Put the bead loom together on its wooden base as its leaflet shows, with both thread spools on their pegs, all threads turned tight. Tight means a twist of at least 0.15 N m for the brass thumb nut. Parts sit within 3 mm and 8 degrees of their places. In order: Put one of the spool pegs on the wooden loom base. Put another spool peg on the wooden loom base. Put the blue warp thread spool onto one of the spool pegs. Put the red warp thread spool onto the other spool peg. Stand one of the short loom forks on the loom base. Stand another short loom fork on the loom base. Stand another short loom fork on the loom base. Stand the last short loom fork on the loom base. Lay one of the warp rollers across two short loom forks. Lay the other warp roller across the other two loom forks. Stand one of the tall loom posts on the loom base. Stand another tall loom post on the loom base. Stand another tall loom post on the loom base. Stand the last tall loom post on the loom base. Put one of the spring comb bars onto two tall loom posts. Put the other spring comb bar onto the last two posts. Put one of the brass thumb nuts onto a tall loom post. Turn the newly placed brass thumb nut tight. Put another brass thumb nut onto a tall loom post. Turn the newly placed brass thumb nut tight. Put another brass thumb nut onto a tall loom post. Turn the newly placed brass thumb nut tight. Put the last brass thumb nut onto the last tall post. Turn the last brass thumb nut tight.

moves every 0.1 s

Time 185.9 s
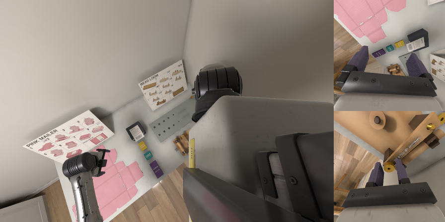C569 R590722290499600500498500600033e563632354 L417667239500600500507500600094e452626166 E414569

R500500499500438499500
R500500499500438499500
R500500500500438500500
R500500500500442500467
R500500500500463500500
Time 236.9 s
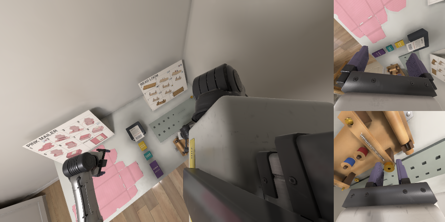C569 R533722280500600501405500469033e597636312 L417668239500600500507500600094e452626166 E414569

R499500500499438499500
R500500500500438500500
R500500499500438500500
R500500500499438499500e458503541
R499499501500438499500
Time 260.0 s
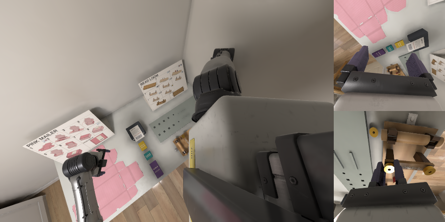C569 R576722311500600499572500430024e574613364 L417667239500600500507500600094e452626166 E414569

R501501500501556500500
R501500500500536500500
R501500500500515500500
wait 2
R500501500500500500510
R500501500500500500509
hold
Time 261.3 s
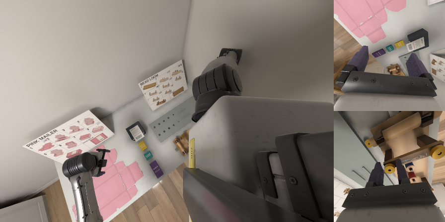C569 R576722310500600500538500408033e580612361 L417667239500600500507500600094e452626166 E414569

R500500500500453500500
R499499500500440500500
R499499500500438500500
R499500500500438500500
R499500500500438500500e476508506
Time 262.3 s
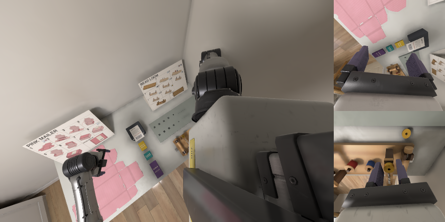C569 R576722310500600500562500579033e560618367 L417667239500600500507500600094e452626166 E414569

R500500500500439500500
R500500500500438500500
R500500500500438500500
R500500500500438500500e479508499
R500500500500442500467
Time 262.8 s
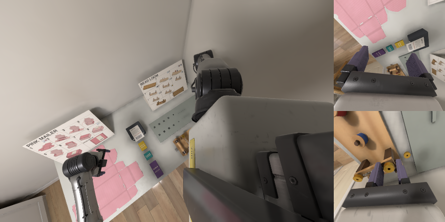C569 R576722310500600500458500591033e551622367 L417667239500600500507500600094e452626166 E414569

R499500500500462500500
hold
R501500500
hold
R500500500500500500500
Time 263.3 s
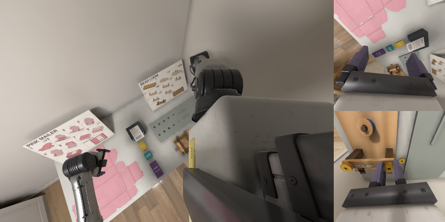C569 R576722311500600500431500572022e548623367 L417668239500600500507500600094e452626166 E414569

R500500500500504500500
R500501500500525500500
R500501500500547500500
R500501500500560500500
R500501500500562500500
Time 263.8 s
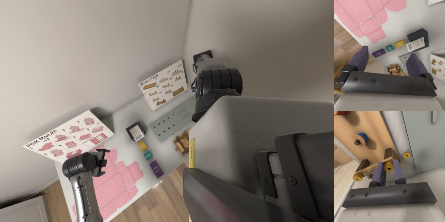C569 R576722310500600500478500597022e553621367 L417668239500600500507500600094e452626166 E414569

R500501500500563500500
R500501500500562500500
R500501500500562500500
R500501501500562500500e515495498
R500501501500562500500
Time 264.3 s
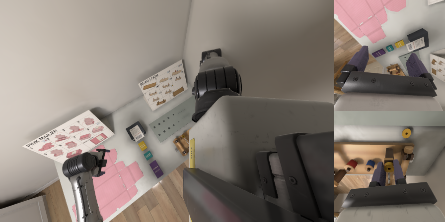C569 R576722310500600499577500564022e562618366 L417668239500600500507500600094e452626166 E414569

R500501501501562500500
R500501501501563500500
R500501501500563500500
R500501501500562499500
R500501501500562499500
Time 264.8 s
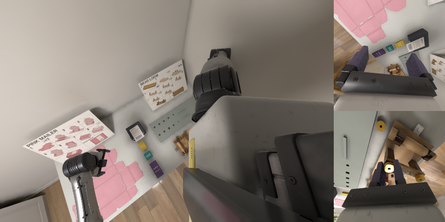C569 R576722310500600499591500459022e572614365 L417668239500600500507500600094e452626166 E414569

R500501501501562499500e521495492
R501501501501558500500
R501501501501538500500
hold
hold
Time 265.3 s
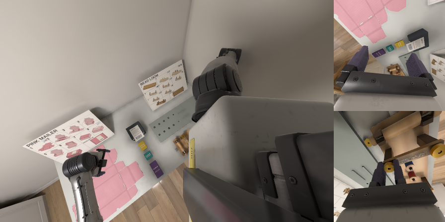C569 R576722310500600500536500407022e580611361 L417668239500600500507500600094e452626166 E414569

hold
R501501501500500500511
hold
hold
R500501500501499499500
hold
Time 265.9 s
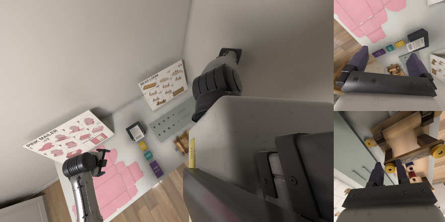C569 R576722311500600500536500407033e580612361 L417668239500600500507500600094e452626166 E414569

hold
R500500500500487500500
R500500500500463500500
R500500500500445500500
R500499500500439500500
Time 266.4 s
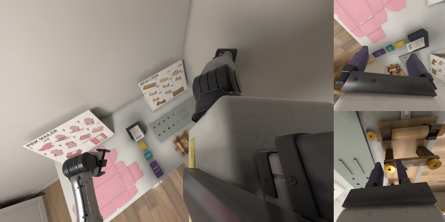C569 R576722310500600500572500431033e575613363 L417668239500600500507500600094e452626166 E414569

R500499500500439500500
R500500500500439500500
R500500500500439500500
R500500500500439500500e478508504
R500500500500438500500
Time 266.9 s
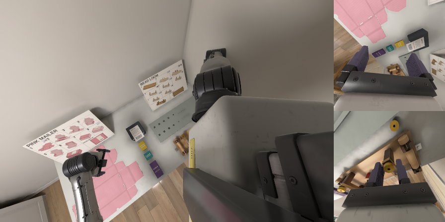C569 R576722310500600500595500532033e565617366 L417668239500600500507500600094e452626166 E414569

R499500500500438500500
R501500500500439500500
R500500500500439500500
R500500500500439500500
R500500500500439500500
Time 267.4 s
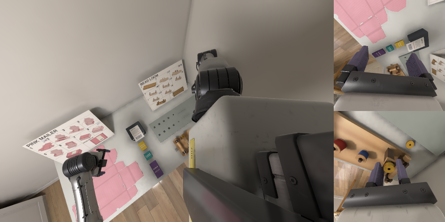C569 R576722310500600500515500599033e556620367 L417667239500600500507500600094e452626166 E414569

R500500500500439500500
R500500500500439500500
R500500500500439500500e479509498
R500500500500438500500
R499500499500452500467
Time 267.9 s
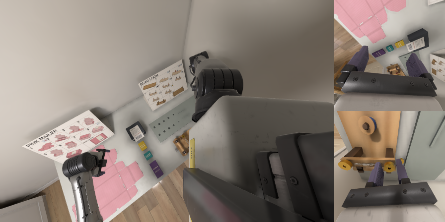C569 R575718312500600500419500559033e544620367 L416664240500600500507500600094e451622166 E414569

R500500500501475500500
hold
hold
hold
hold
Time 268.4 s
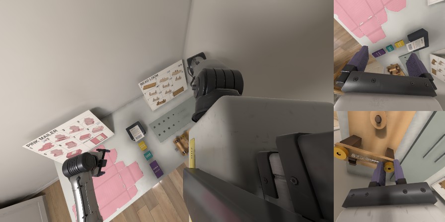C569 R575718312500600500408499539023e542621367 L416664240500600500507500600094e451622166 E414569

hold
hold
R500500500500513499500
R500500500499536500500
R500500500499554500500
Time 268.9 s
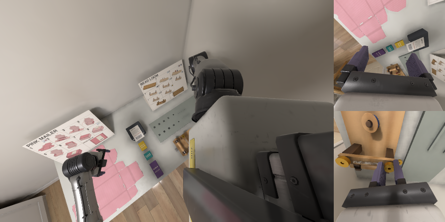C569 R575718312500600500426500567022e545620367 L416664240500600500507500600094e451622166 E414569

R500500500500560500500
R500500499500561500500
R500500500500562500500
R500500500500561500500
R500500500500561500500
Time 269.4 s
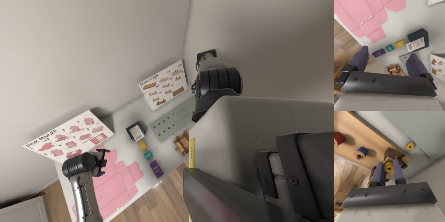C569 R575718312500600500525500597022e554616368 L416664240500600500507500600094e451622166 E414569

R500500500500561500500
R500500500500561500500e514495498
R500500501501561500500
R500500501501561500500
R500500501501562500500
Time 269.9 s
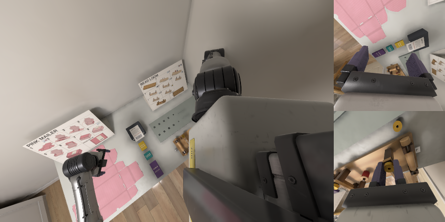C569 R576722310500600500597500522022e564617366 L417668239500600500507500600094e452626166 E414569

R500500501500561500500
R500500501501561500500
R500500501501562500500
R500500501501561500500
R500500501500561500500e521494492
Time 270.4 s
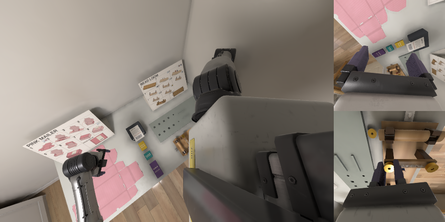C569 R576722310500600500565500424022e575613363 L417668239500600500507500600094e452626166 E414569

R501500501500548500500
R501500501501525500500
hold
R500500500501501499500
hold
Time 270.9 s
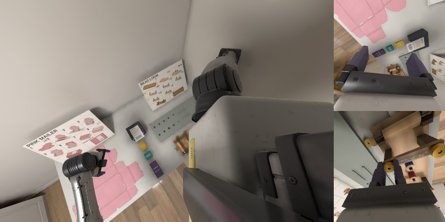C569 R576722310500600500536500407022e580612361 L417668239500600500507500600094e452626166 E414569

hold
hold
R501500501500499500511
hold
hold
hold
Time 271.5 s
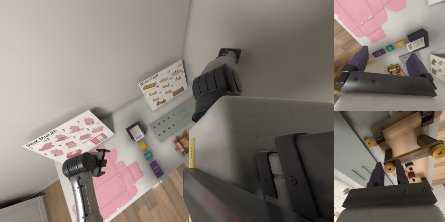C569 R576722311500600500537500407033e580612362 L417668239500600500507500600094e452626166 E414569

hold
hold
R499500499500487500500
R500500499500464500500
R499500500500446500500
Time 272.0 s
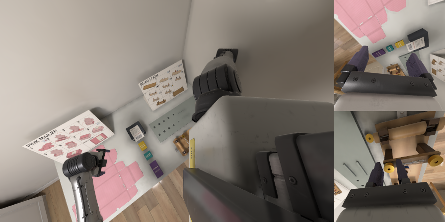C569 R576722310500600500565500424033e577613362 L417668239500600500507500600094e452626166 E414569

R500500501500440500500
R500500500500439500500
R500500500500439500500
R500500500500438500500
R500500500500439500500
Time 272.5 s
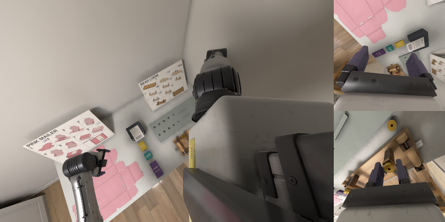C569 R576722310500600500597500522033e567616366 L417668239500600500507500600094e452626166 E414569

R500500500500439500500e479507504
R500500500500439500500
R499500500500439500500
R501500500500439500500
R500500500500439500500
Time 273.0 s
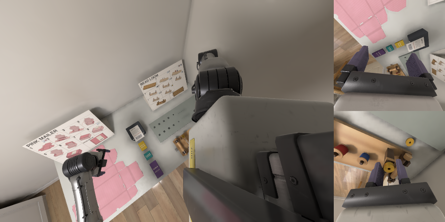C569 R576722310500600500526500597033e557619367 L417667239500600500507500600094e452626166 E414569

R500500500500439500500
R500500500500439500500
R500500500500439500500e479508499
R500500500500439500500
R499500499500438500500
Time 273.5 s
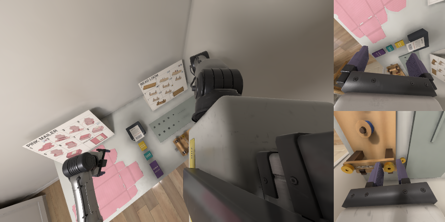C569 R576722310500600500426500568033e548623367 L417667239500600500507500600094e452626166 E414569

R500500500500451499467
R500500500500475500500
R500500500500493500500
hold
R500500500
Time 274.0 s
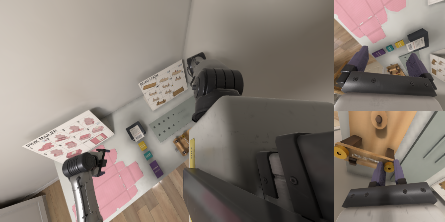C569 R576722310500600500408500539023e544625366 L417667239500600500507500600094e452626166 E414569

hold
hold
hold
R500500500500513500500
R500500500500536500500
R500500500500554500500
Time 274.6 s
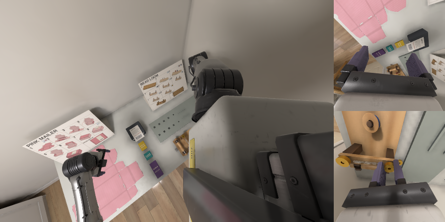C569 R576722310500600500425500567022e546624366 L417667239500600500507500600094e452626166 E414569

R500500500500561500500
R500500500501562500500
R500500500501561500500
R500500501500561500500
R500500501500562500500
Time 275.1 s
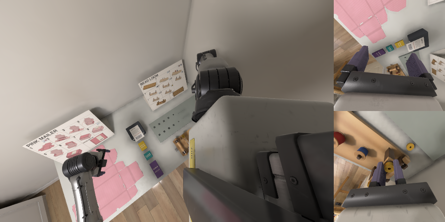C569 R576722310500600499524501597022e556620367 L417667239500600500507500600094e452626166 E414569

R500500501500562500500e514495499
R500500501501562499500
R500500501501561499500
R500500501501561500500
R501500501501562500500
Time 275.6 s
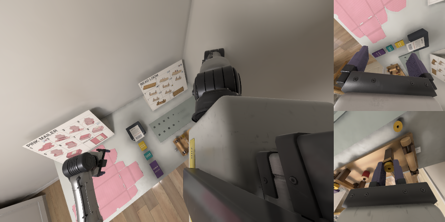C569 R576722310499600500597501522022e564617366 L417667239500600500507500600094e452626166 E414569

R501500501500561499500
R501500501500561499500
R501500501500561499500
R501500500501562499500
R501500500501562499500e521494492
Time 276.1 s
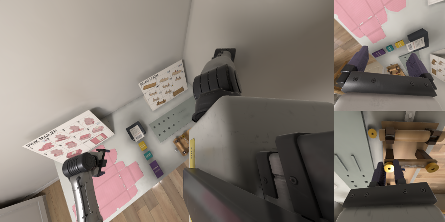C569 R576722310500600500565500424022e575613363 L417667239500600500507500600094e452626166 E414569

R501500500500549500500
R501500500500525500500
hold
hold
R500500500500500500511
hold
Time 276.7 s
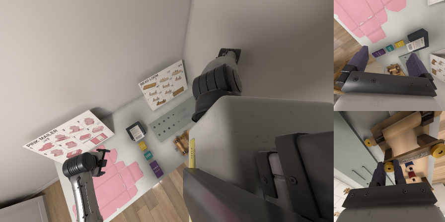C569 R576722310500600500537500407022e580612362 L417668239500600500507500600094e452626166 E414569

hold
hold
R500500500500496500500
R500500500500475500500
R500500500500453500500
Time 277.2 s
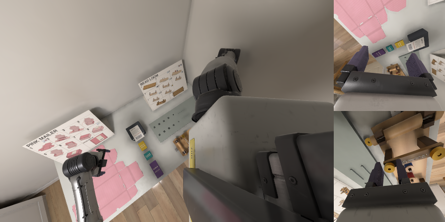C569 R576722310500600500548500412033e578612362 L417668239500600500507500600094e452626166 E414569

R499500500500441500500
R500500500500439500500
R500500500500439500500
R500500501501439500500
R500500500500439500500
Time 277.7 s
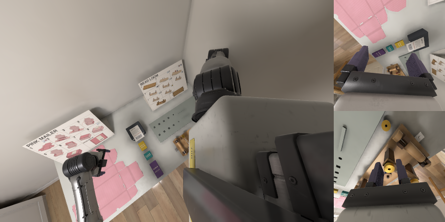C569 R576722311500600500600500500033e568616365 L417668239500600500507500600094e452626166 E414569

R500500500500439500500
R500500500500439500500e479507503
R500500500500438500500
R500500500500438500500
R500500500500439500500
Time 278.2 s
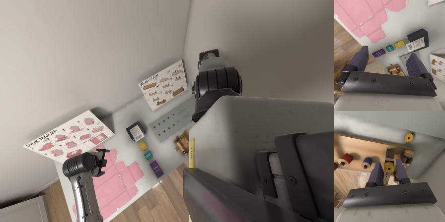C569 R576722310500600500546500589033e558619367 L417668239500600500507500600094e452626166 E414569

R500500500500439500500
R500500500500439500500
R500500500500438500500
R500500500500438500500
R500500500500439500500e479509498
